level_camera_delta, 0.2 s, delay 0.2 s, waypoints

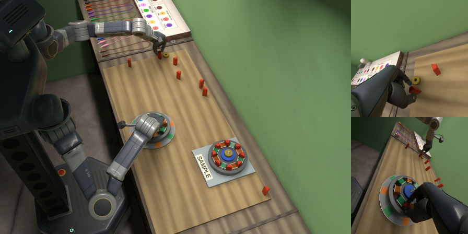R -98 1139 806, 1 100 1, 8 -1 100, 2, tips 16 35 124, 16 59 125, 7 45 63, -10 43 56, -22 42 51. L -77 1148 1331, 0 100 0, -63 0 -77, 13, tips 15 -27 124, 15 -66 126, 6 -43 74, -10 -40 66, -21 -39 60. Base. Camera 2011, 0 79 62, 100 0 0

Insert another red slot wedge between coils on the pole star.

R500501500500500501498t502509497i501491497m500500500r500500500l501499501 L500500500500499500496t500496500i500505500m500500500r500500500l501500499 B500499500
